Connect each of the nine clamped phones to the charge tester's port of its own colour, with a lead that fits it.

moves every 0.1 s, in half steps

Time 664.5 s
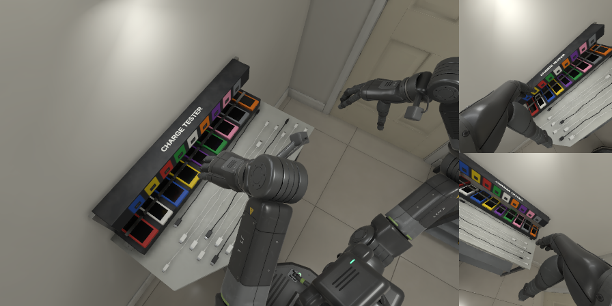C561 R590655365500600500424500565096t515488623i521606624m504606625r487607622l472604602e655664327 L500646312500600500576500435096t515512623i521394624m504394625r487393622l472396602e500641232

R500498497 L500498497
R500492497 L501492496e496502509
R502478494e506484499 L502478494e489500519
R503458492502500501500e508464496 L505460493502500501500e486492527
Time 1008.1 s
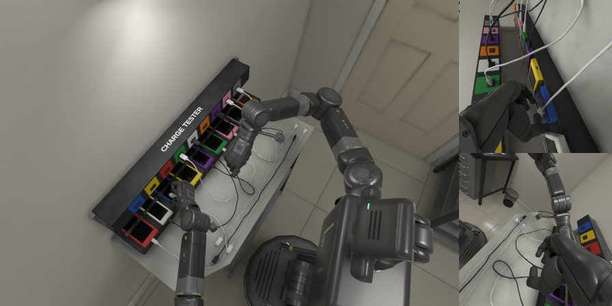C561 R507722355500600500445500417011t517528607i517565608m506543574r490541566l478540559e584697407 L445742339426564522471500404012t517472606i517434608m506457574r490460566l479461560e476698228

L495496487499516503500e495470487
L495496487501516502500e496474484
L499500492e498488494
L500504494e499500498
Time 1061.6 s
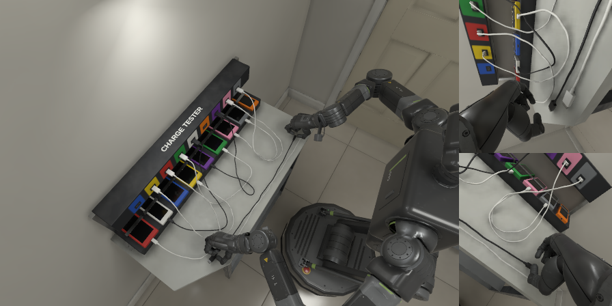C561 R569754410500600500412500547005t518533607i518561608m507544574r490541566l478539560e651716450 L482751285452571448574500432011t517471607i517435608m507457574r490460566l479461559e553709221

hold
hold
R501508497 L502512499
R499518494 L502526499
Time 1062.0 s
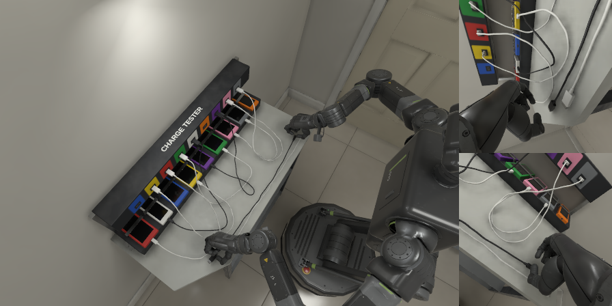C561 R569755410500600500412500547005t518533607i518561608m507544574r490541566l478539560e651716450 L483752285452571448574500432011t517471607i517435608m507457574r490460566l479461559e554709221

R497528490 L502540499500498500500
R495528491500502500500 L501540497
R497526495 L502534499
R499522498 L502524499
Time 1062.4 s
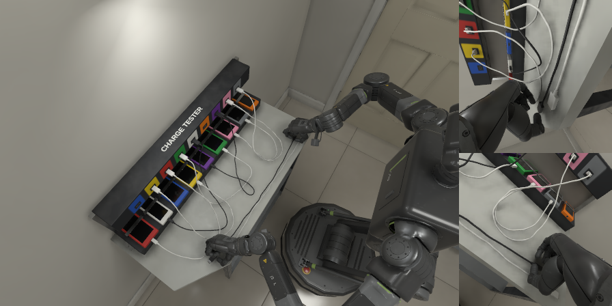C561 R568760408500600500412500548005t518533607i518561608m507544574r490541566l478539560e650719448 L483759284453571447574500433011t517471607i517435608m507457574r490460566l479461559e554712222

R498516501500502500500 L504514498
R496510504500504500500 L505508497500498500500
R494504505500506500500 L508504494
R491504505500506500500 L511502495500496500500
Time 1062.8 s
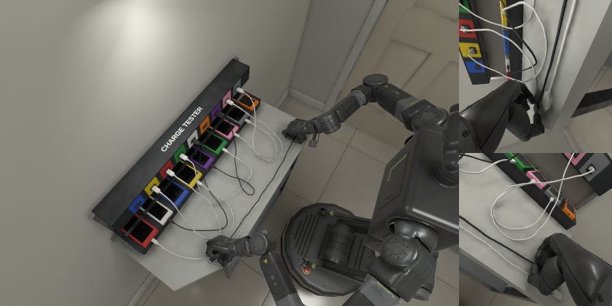C561 R567763409500600500413500550005t518532607i518561608m507544574r490541566l478539560e650721447 L483761284453571447575500434011t517471607i517435608m507457574r490460566l479461559e555713222

R491502505500506500500 L510502493i500499500
R493504504500506500500 L507504496500496500500
R497506504 L503506496
R501510502e501498502 L502508499
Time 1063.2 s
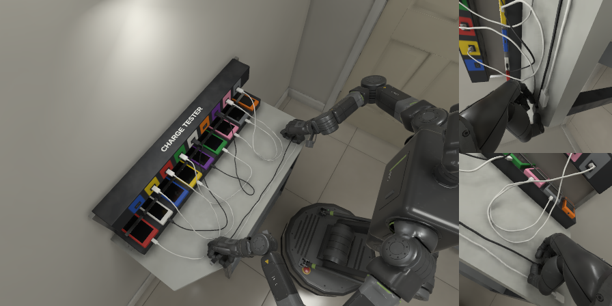C561 R565763409500600500415500553005t518533606i518561607m507544574r490541566l478539560e648722447 L484762283454571446576500435011t517471606i517434607m507457574r490460566l479461559e555713222

L502508499500500500500t501501500
Li500501500
Ri500500501
Li500501501
Lt502501501
Rt500505500i500496501 Lt501496501i500505501
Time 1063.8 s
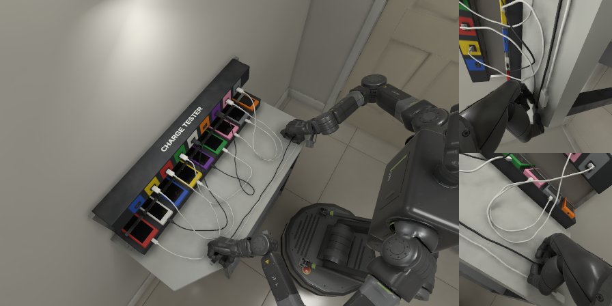C561 R565764410499600500415500553005t518533606i518561607m507544574r490541566l478539560e648721447 L484762283454571446576501435011t517471606i517434607m507457574r490460566l479461559e555713222

R500504500
Ri500496501 Li501505500
R502504499i501496500 Lt501497500i501505500
Ri501496500 Li501505500
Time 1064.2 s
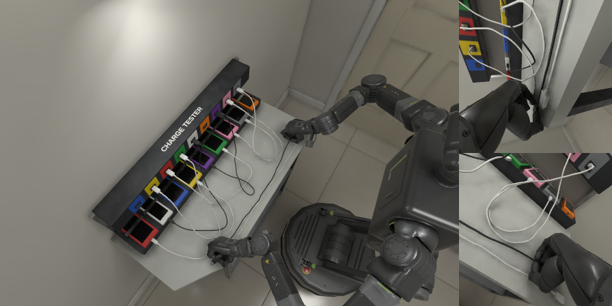C561 R565763410499600500415499553000t518537606i519557607m507544574r490541566l478539560e648721447 L484762283454571446576501435006t517468607i518438608m507457574r490460566l479461559e555713222

R504502498t500501500i501496500 L504506498i501505500
Rt500502500i500499501 L504504498t501500499i501503499
R502500499t500502498i500497499m500500499r500500499l500500499 L504500498t501495497i501507497m500500498r500500498l500500498
R502496499t501507496i501493497m500500497r500500497l501500497 L502494499t501490495i502511494m500500497r500500497
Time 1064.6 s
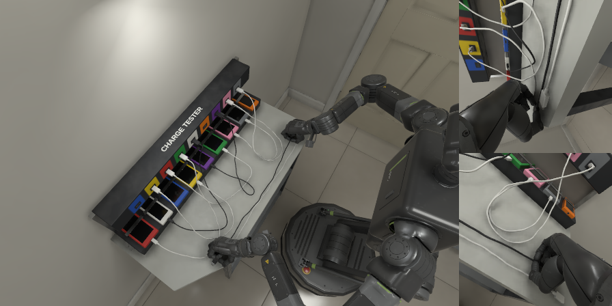C561 R565763410500600500415500553000t518538606i519554607m507544574r490541566l478539559e648721447 L485762283454571446576500435004t517467606i518440608m507457573r490460565l479461558e555713222

R503492501t501510494i501490494 L502486499i502511494m500500497l501500497
R503486501t501508496i501492496m500500497r500500497 L500478500t501491496i502510496m500500497r500500497
R503480501t501504498i499495498m500500497r500500497l501500497 L500472500t501495497i501506497m500500497r500500497l501499498
R502474499t500502499i496498499m500500497 L501470502t501496498i501505498m500500497r500500497l500500498
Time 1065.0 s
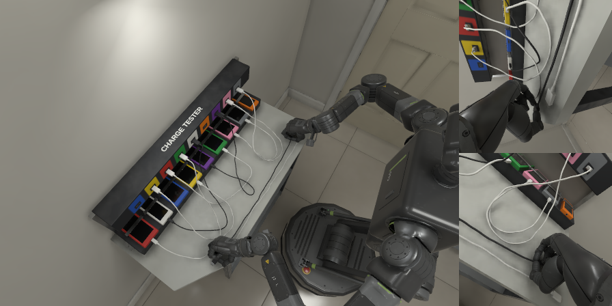C561 R565761410500600500415500553000t517539605i520553608m507544570r490541562l479539556e648720447 L484758283454571446576500435004t518467606i518440608m507457569r490460562l479460555e555712221

R500470500r500501498l500501498 L503472501m500500497r500500497l500500498
R500468500t501503499 L502476499m500500497r500500497l500500498
R501472502m500500499r500501499 L502480499m500500497l500499498
R503476501t501504499i500496498m500500498r500501498l500501499 L500484500
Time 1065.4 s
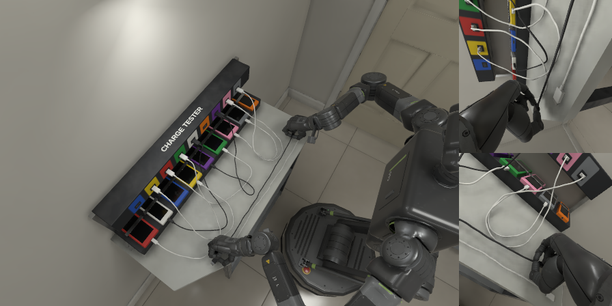C561 R565756410500600500415500553000t517539606i520553608m507544568r490541561l479540554e646719448 L485754283454571446576500435004t518467606i519440608m507457565r491460559l479460553e555710220

R503484501t501504498m500500497r500501497l500501498 L501488502m500499498r499499498l500499498
R500490500m500500497
R500496500
Ri501495497m500501498r499501498l500501498 Lm500499499r500498499l500499499
hold
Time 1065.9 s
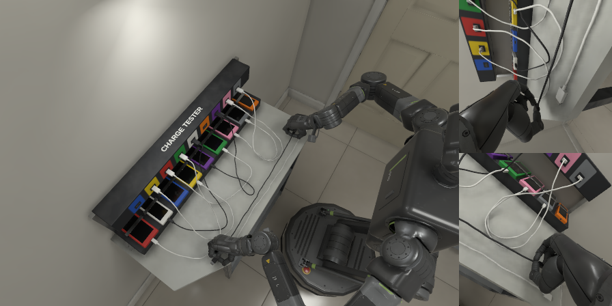C561 R565754409500600500415500553000t517539606i519553608m507544564r490543557l478541552e646718448 L484753283454571446576500435004t518467606i519440608m507455563r490459557l478458551e555710221

hold
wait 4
R512494494 L516488496
R525492483 L532472493500504500500
R541486470 L551448499500510500500
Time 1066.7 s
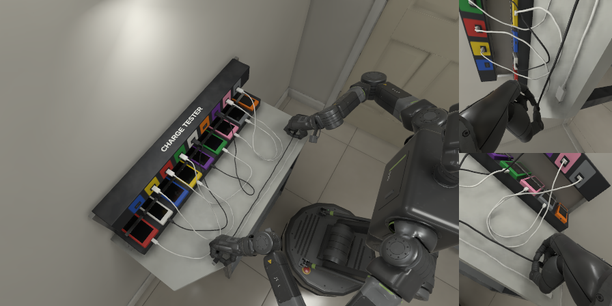C561 R567754408500600500415500553000t517539606i519553608m507545564r489543556l478542551e646718448 L487752282454571446576500435005t518467606i519440608m507455563r490458556l478458551e556708219

R549484464500496500500 L558430513501518497500
R545480470498488501500 L557414538501526497500
R532482484496478500500 L549412556500534496500t500495497i501506497r500499499
R510486502494472501500e539470519 L542420573500538496500t500494497i501507497
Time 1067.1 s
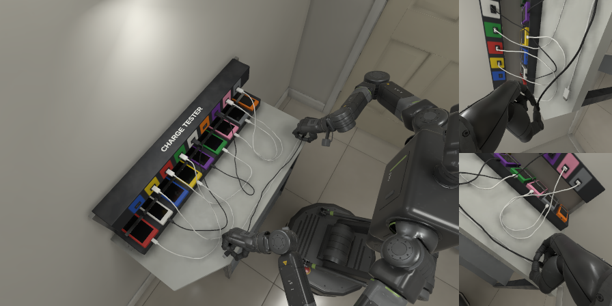C561 R575750403500600499412500547000t517539606i519553608m507545564r489543556l478542551e650717449 L497737288447572454565499424005t518467606i519440608m507455563r490458556l478458551e557702215

R492490515493468499500 L535434583499540494500t500493496i501508496e473492523
R479494524493466499500 L529452593499542494500t500494497i501507497
R473494527494466501500t501505498m500500499r500500499 L522466596500542496500t500496498i500505498m500500499
R472498528494468501500 L518482598502542495500
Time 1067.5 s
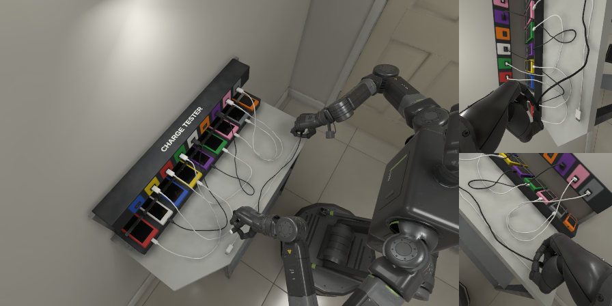C561 R572749406501600495404502527000t517539606i519553608m507545563r489543556l478542551e656711452 L502728305439573469542497409005t518467606i518440608m507455563r490457556l478458551e551702221

R472496530494468501500t501506498i501494497 L517488599502540495500
R472494530494468501500t501505498i501495497 L516492602502542495500i501505497
R471494531494468501500 L514494603500542496500
R471496531494468501500i501494497 L514492603500542496500
